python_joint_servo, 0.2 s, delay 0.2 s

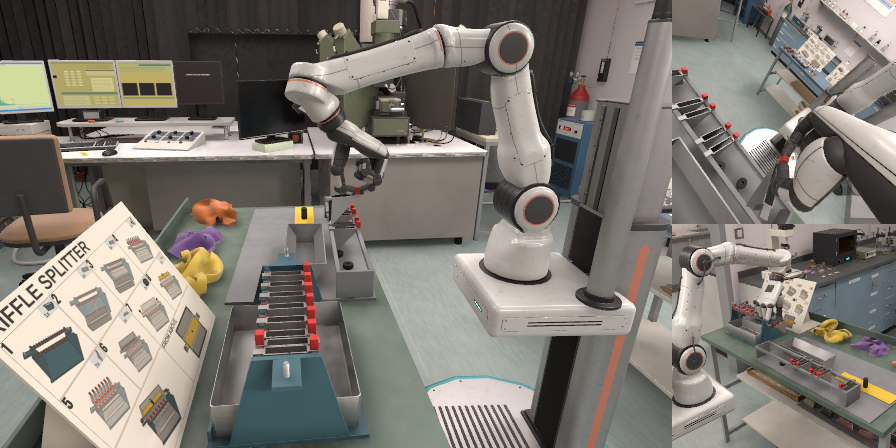R joints -4 11 95 -66 140 108, 459 -34 209, 1 -1 -100, -93 -36 -1, 0, tips 25 50 154, 26 78 156, 9 64 89, -14 61 80, -31 59 72. Torso joints 436. Base. Camera 555 970 509, -4 -94 -35, -100 4 1
arm.servo_j([-0.070, 0.197, 1.650, -1.145, 2.450, 1.893])
arm.gripper.move(0.000)
arm.move_thumb(0.025, 0.050, 0.154)
arm.move_index(0.026, 0.078, 0.156)
arm.move_middle(0.009, 0.064, 0.089)
arm.move_ring(-0.014, 0.061, 0.080)
arm.move_little(-0.031, 0.059, 0.072)
torso.move(0.436)
base.move(0.000, 0.000, 0.000)

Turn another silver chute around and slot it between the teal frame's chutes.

arm.servo_j([-0.244, 0.207, 1.552, -1.339, 2.565, 1.656])
arm.move_thumb(0.026, 0.058, 0.150)
arm.move_index(0.028, 0.071, 0.153)
arm.move_ring(-0.014, 0.062, 0.079)
